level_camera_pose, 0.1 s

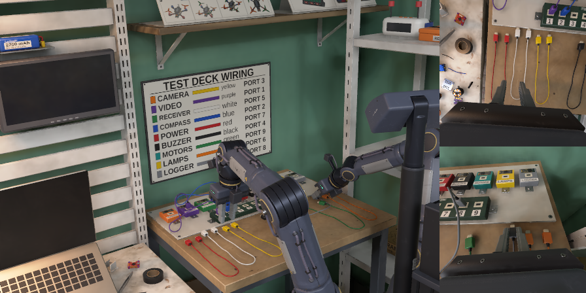R 331 804 1789, -42 68 59, 81 0 58, 15. L -10 692 1407, -11 98 18, 85 0 53, 27. Base. Camera 821, -1 32 95, 100 5 0
R583701697458568559581500558015 L497673602489598518585500553027 B500500500

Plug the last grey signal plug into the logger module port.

R583694697458568559583503556000
